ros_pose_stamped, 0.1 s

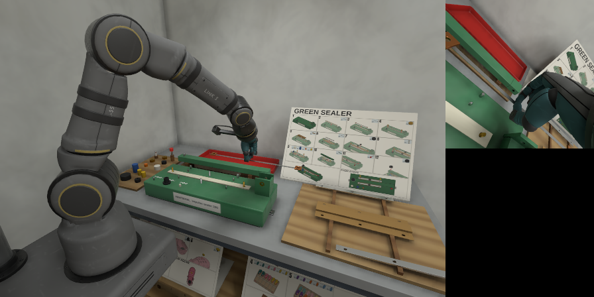R 491 -170 137, 0 -1 -100, 100 -6 0, 0, tips 14 32 90, 16 42 92, 6 38 54. Base. Camera -162 -403 437, 84 43 -34, 44 -90 -3
pose: {position: {x: 0.4905, y: -0.1698, z: 0.1372}, orientation: {x: 0.727, y: 0.687, z: -0.001, w: 0.004}}
gripper: {position: 0.0000}
thumb: {thumb_x: 0.0145, thumb_y: 0.0321, thumb_z: 0.0904}
index: {index_x: 0.0160, index_y: 0.0424, index_z: 0.0918}
middle: {middle_x: 0.0056, middle_y: 0.0376, middle_z: 0.0541}
base: {forward: 0.0000, left: 0.0000, turn_left: 0.000}

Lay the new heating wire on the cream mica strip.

pose: {position: {x: 0.4761, y: -0.1015, z: 0.1370}, orientation: {x: 0.728, y: 0.686, z: -0.001, w: 0.005}}
thumb: {thumb_x: 0.0154, thumb_y: 0.0356, thumb_z: 0.0890}
index: {index_x: 0.0165, index_y: 0.0387, index_z: 0.0893}
middle: {middle_x: 0.0056, middle_y: 0.0376, middle_z: 0.0540}
